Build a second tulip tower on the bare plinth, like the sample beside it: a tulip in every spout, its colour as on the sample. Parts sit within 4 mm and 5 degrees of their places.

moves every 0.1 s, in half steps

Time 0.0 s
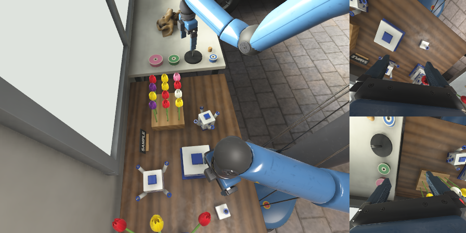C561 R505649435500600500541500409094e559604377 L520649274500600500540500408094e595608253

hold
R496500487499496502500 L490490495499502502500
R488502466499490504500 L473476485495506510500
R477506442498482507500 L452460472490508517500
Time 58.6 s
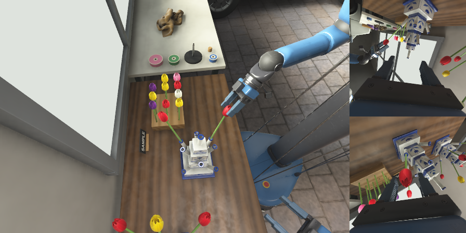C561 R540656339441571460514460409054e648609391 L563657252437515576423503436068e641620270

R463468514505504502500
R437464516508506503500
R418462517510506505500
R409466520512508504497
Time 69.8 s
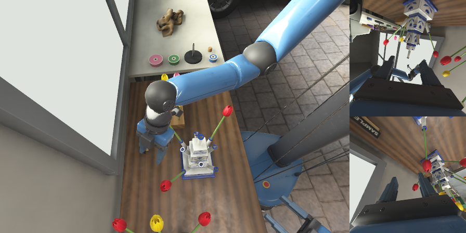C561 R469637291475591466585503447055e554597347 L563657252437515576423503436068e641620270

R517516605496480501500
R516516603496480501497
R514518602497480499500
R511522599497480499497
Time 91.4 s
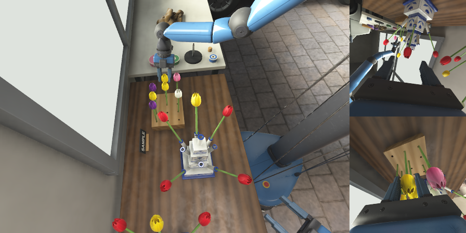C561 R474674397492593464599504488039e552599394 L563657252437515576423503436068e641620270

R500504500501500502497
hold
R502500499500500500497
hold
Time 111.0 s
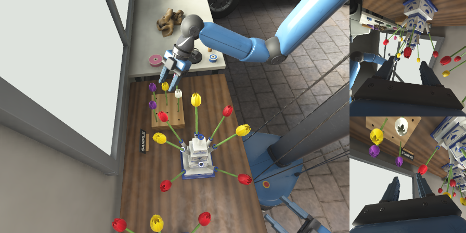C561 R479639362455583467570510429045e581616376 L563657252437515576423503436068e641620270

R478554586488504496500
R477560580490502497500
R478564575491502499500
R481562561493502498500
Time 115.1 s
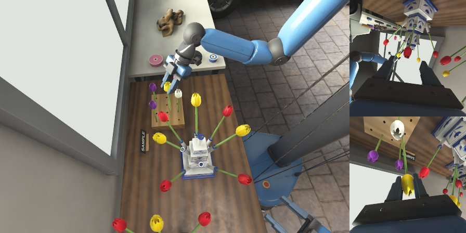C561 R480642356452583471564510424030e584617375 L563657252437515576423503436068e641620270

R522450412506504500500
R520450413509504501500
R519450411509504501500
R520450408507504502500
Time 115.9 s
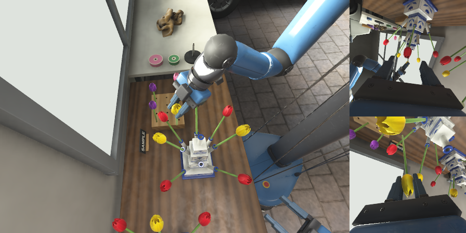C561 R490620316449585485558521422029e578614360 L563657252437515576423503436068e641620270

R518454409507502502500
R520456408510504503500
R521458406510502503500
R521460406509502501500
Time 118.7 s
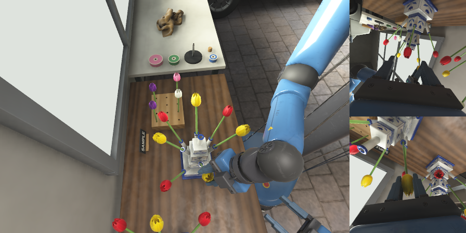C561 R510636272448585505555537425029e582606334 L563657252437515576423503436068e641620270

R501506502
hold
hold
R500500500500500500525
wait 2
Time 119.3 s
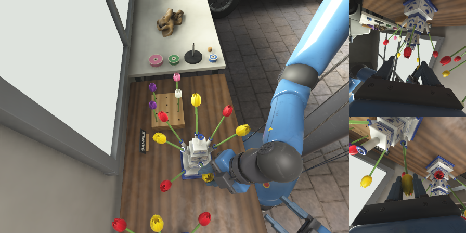C561 R510637272448585505554537425031e582606334 L563657252437515576423503436068e641620270

hold
hold
hold
R500494500
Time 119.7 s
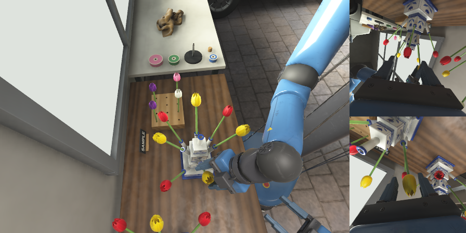C561 R510637272448585505554537425054e582606334 L563657252437515576423503436068e641620270

R501478491
R502456482
R499432477
R498418477498502501500
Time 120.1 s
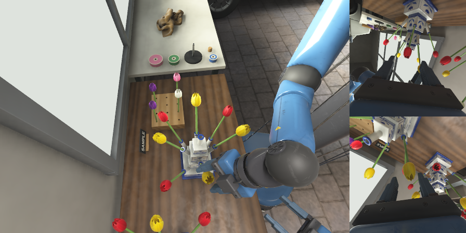C561 R510625268448585504554537425054e580603330 L563657252437515576423503436068e641620270

R493420492494502502500
R486432514493502503500
R479450540491502505500
R473466564488502507500
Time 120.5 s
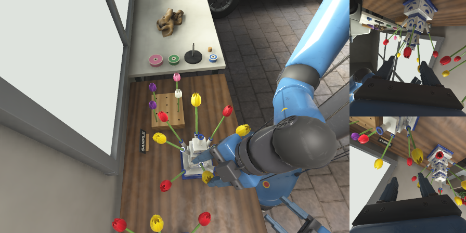C561 R507612273445584500552534422054e577602329 L563657252437515576423503436068e641620270

R470484583485502506500
R469498591485502506500
R470510593486504508500
R470516593486504508500
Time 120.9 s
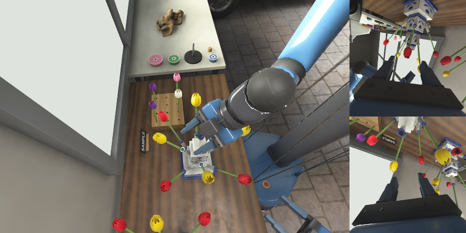C561 R499612292441581491549527417054e578609343 L563657252437515576423503436068e641620270

R472522593486502508500
R472524593486502508497
R474526594488504507500
R474528594487504505500
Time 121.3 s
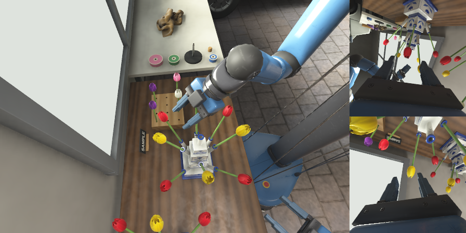C561 R493617313437576484546520414051e584616358 L563657252437515576423503436068e641620270

R473530592487502505497
R473532590488502507500
R475532591488504507497
R477532590488504507500
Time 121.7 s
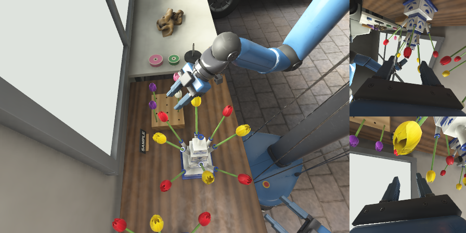C561 R487624333434572478544513411045e592619369 L563657252437515576423503436068e641620270

R479534590486502508500
R483540588486502508500
R493550582487504510500
R503560574488504509500
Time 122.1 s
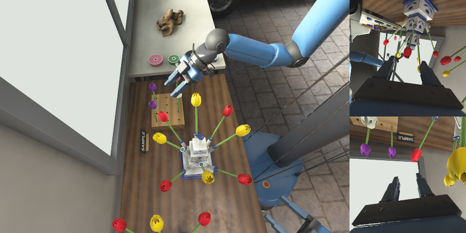C561 R484635352429565471542506409045e600620375 L563657252437515576423503436068e641620270

R508566570488502509500
R509570567491502510500
R511572562491504510500
R510572558492504507500
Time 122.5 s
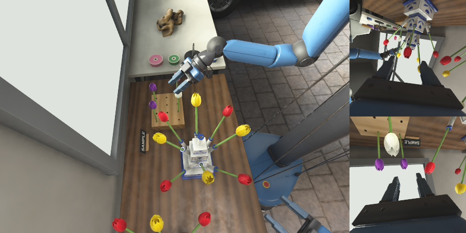C561 R486650366424557468540501408045e609620375 L563657252437515576423503436068e641620270

R507562546494502507500
R505546530
R503526514498502501500
hold
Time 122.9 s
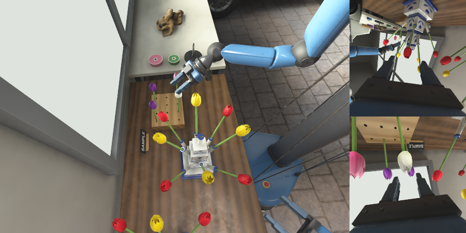C561 R487659372423554467539500408045e610620375 L563657252437515576423503436068e641620270

R502500499500500500500
hold
hold
R502522499501500502500
R504544499501500504497
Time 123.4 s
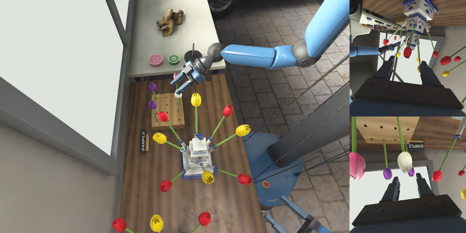C561 R487660372422554467539500408045e610620375 L563657252437515576423503436068e641620270

R504550499
R503546501501500502500
R501536502
R500526500
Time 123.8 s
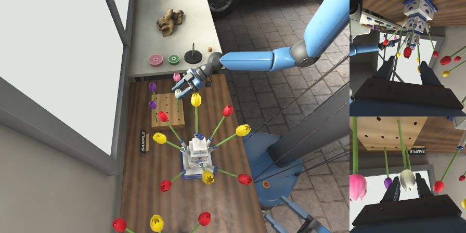C561 R487670372421553467539501408042e610620375 L563657252437515576423503436068e641620270

R500514500502500499497
hold
R500500500500500500497
hold
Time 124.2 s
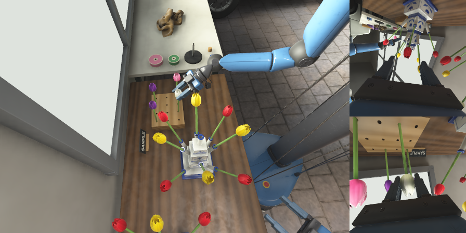C561 R487672372422553468539502408036e609620375 L563657252437515576423503436068e641620270

R502500499500500500497
hold
R500500500
hold
R500500500500500500497
hold
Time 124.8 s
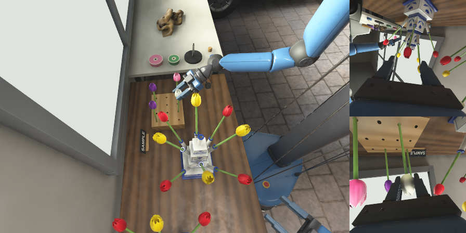C561 R487672372421553468539502408033e609620375 L563657252437515576423503436068e641620270

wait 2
R500500500500500500497
hold
R500496500
R500480500
R500462500
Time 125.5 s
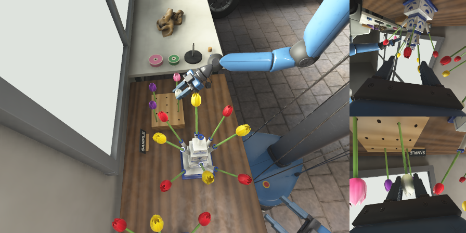C561 R487670371421553468539502408031e610620375 L563657252437515576423503436068e641620270

R501446502
R502434499500500500497
R502432493
R501432485
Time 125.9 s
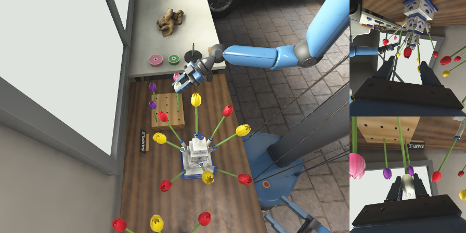C561 R488657371421553468539502408031e612620374 L563657252437515576423503436068e641620270

R499424475501502504500
R496412467502504506500
R495404465503504507500
R496404467505504507500
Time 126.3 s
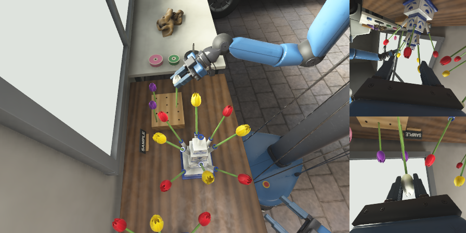C561 R487639365419551471537505407030e614620375 L563657252437515576423503436068e641620270

R501408459504506505500
R508414450503506503500
R515424438501504502500
R519430433500504500500
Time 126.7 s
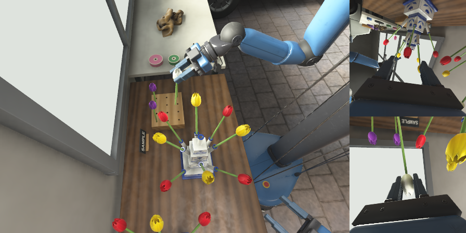C561 R489620354417550476532508406030e612620376 L563657252437515576423503436068e641620270

R521434427499504498500
R523436427499504496500
R524440424497504497500
R525442422497504497500
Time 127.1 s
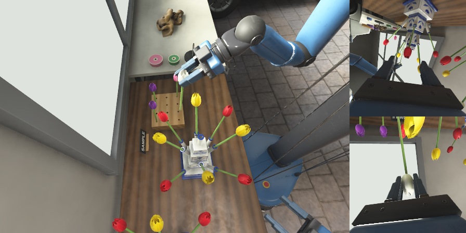C561 R494606338417551478529506404030e605620374 L563657252437515576423503436068e641620270

R525444422499504496500
R525444422498504494500
R527446421496504495500
R527446421496504495500
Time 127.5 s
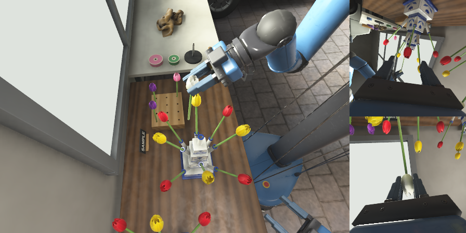C561 R501594320418553480525504403030e594619366 L563657252437515576423503436068e641620270

R526452423496504495500
R526458428
R519472445499502496500
R513486463
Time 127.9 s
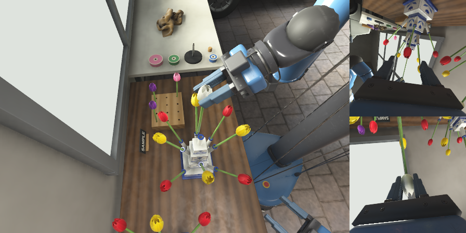C561 R506585305419555482523501403030e587615353 L563657252437515576423503436068e641620270

R506494483
hold
hold
hold
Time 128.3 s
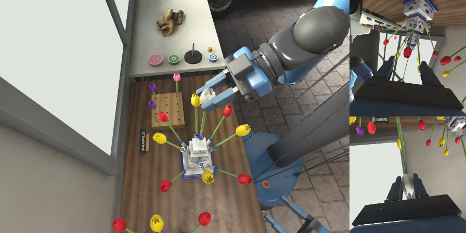C561 R507584303419556482523501403030e587614351 L563657252437515576423503436068e641620270

hold
R501510497
R501518497
R500522500
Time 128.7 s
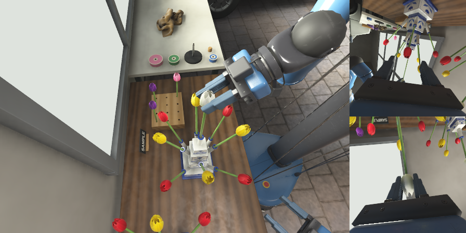C561 R507586303419556482523501403030e588615352 L563657252437515576423503436068e641620270

R501524502
R501532502
R501540502
R501544502
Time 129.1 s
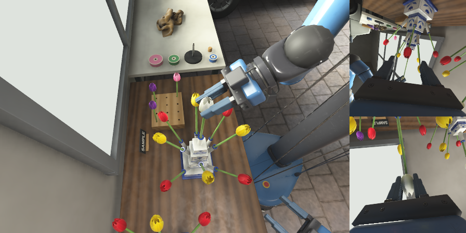C561 R507593303419556481523501403030e591617357 L563657252437515576423503436068e641620270

R501546504497500499500
R500540506496500500500
R499532509494500500500
R498518507496500500500
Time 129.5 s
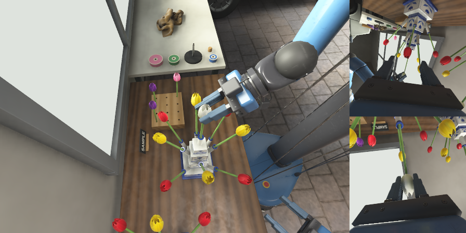C561 R507602304419555480523498403030e596619363 L563657252437515576423503436068e641620270

hold
hold
hold
R500500500500500500524
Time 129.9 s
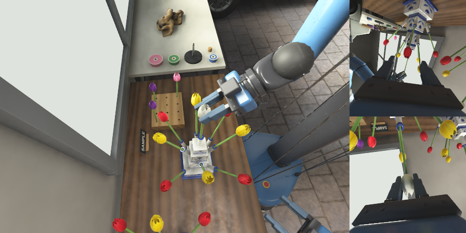C561 R507603305419555480523497403030e597619363 L563657252437515576423503436068e641620270

hold
hold
hold
hold
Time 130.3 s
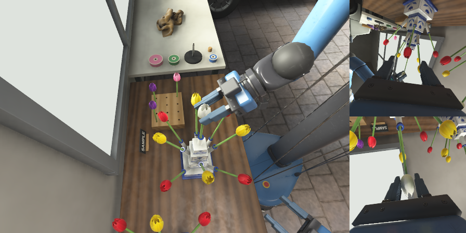C561 R507603305419555480523497403044e597619364 L563657252437515576423503436068e641620270

hold
hold
hold
R500486500
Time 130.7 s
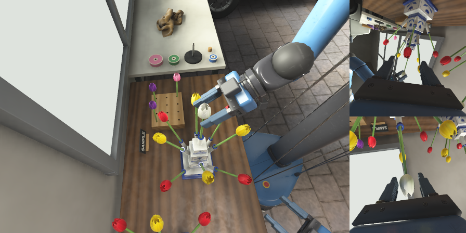C561 R507603305419555480523497403054e597619364 L563657252437515576423503436068e641620270

R500464500
R498440501
R495418504
R487408511
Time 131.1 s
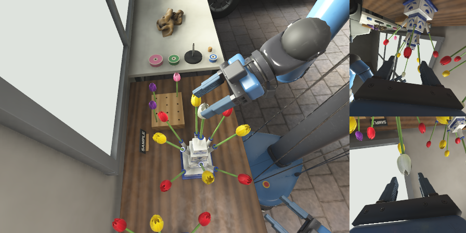C561 R506588305419555479523497403054e590617357 L563657252437515576423503436068e641620270

R476414520499500498500
R459432533
R446452544497500499500
R437470554497500499516
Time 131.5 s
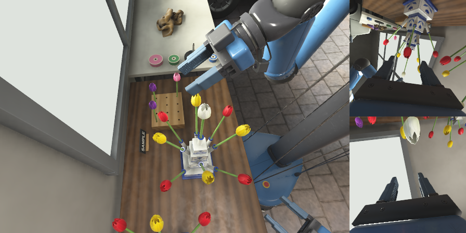C561 R496574313420556478523495403054e577611350 L563657252437515576423503436068e641620270

R430482564497498499500
R435490560496498500500
R448498548496498501500
R469500529
